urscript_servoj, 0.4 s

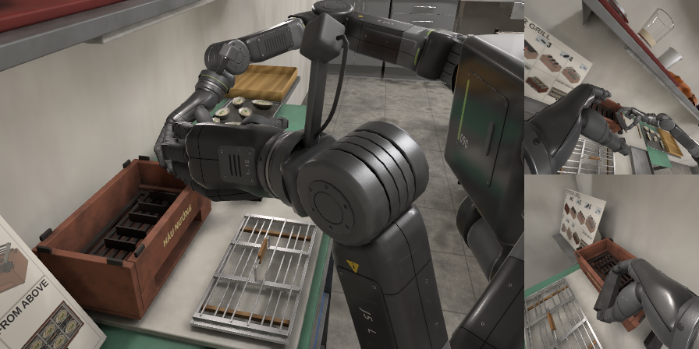R joints 103 39 -103 87 114 -37 29, 555 -49 1030, -23 53 -82, 92 38 -1, 75, tips 15 2 125, 24 92 126, 6 92 125, -10 43 56, -22 42 51. L joints 42 30 14 120 78 -88 75, 447 200 1203, 8 -97 -23, -99 -10 8, 96, tips 15 12 123, 21 -106 124, 4 -106 125, -13 -107 122, -28 -104 102. Torso joints 288. Base. Camera 378 652 1397, 6 -87 -49, -100 -7 -1
servoj([1.7923, 0.6738, -1.7907, 1.5262, 1.9890, -0.6478, 0.5025]) # right
rq_move(56) # right
set_thumb([0.015, 0.002, 0.125]) # right
set_index([0.024, 0.092, 0.126]) # right
set_middle([0.006, 0.092, 0.125]) # right
set_ring([-0.010, 0.043, 0.056]) # right
set_little([-0.022, 0.042, 0.051]) # right
servoj([0.7258, 0.5172, 0.2525, 2.0994, 1.3607, -1.5438, 1.3044]) # left
rq_move(0) # left
set_thumb([0.015, 0.012, 0.123]) # left
set_index([0.021, -0.106, 0.124]) # left
set_middle([0.004, -0.106, 0.125]) # left
set_ring([-0.013, -0.107, 0.122]) # left
set_little([-0.028, -0.104, 0.102]) # left
set_torso([0.288])
set_base([0.000, 0.000, 0.0000])

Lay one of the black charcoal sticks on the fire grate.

servoj([1.8795, 0.4038, -1.9720, 1.3153, 1.7446, -0.5095, 1.0480]) # right
rq_move(96) # right
set_thumb([0.016, 0.022, 0.125]) # right
set_index([0.023, 0.083, 0.126]) # right
set_middle([0.006, 0.081, 0.124]) # right
set_ring([-0.010, 0.042, 0.057]) # right
set_little([-0.021, 0.042, 0.051]) # right
servoj([0.7132, 0.5139, 0.2558, 2.1000, 1.3592, -1.5402, 1.2957]) # left
set_torso([0.291])
set_base([0.000, 0.000, 0.0002])
